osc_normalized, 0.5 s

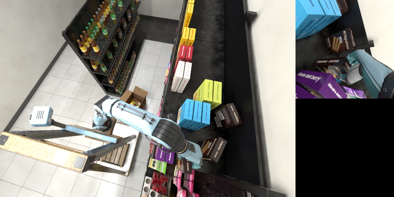R 63 -668 1745, -41 -8 -91, 19 -98 0, 30, tips 16 23 124, 21 68 126, 4 67 125, -13 67 122, -27 66 109. Camera 46 -499 2352, 38 10 -92, 24 -97 -1

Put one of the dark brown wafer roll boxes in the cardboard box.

[0.213, 0.066, 0.400, -0.159, 0.208, 0.131, 0.68, -0.007, -0.002, -0.002, 0.000, 0.000, 0.000, 0.000, 0.000, 0.000, 0.000, 0.000, 0.000, 0.000, 0.000, 0.000]
